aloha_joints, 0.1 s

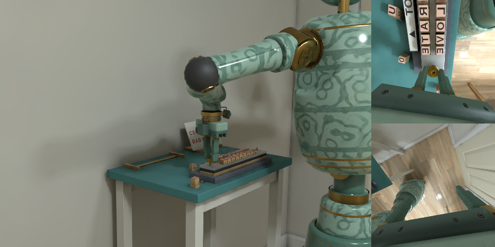R joints 41 88 -10 115 162 -151 90, 339 -457 342, 0 0 -100, 0 -100 0, 110. L joints 32 80 -53 133 91 -92 168, 299 339 76, 0 0 -100, -100 4 0, 26. Torso joints 348. Base. Camera -787 1314 438, 77 -62 -17, -62 -78 1
[0.551, 1.388, -0.933, 2.317, 1.583, -1.601, 2.927, 0.24, 0.723, 1.533, -0.167, 2.005, 2.823, -2.628, 1.566, 1.00, 0.348, 0.000, 0.000, 0.000]

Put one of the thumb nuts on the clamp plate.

[0.544, 1.387, -0.936, 2.309, 1.572, -1.590, 2.848, 0.00, 0.724, 1.533, -0.167, 2.005, 2.823, -2.628, 1.567, 1.00, 0.348, 0.000, 0.000, 0.000]
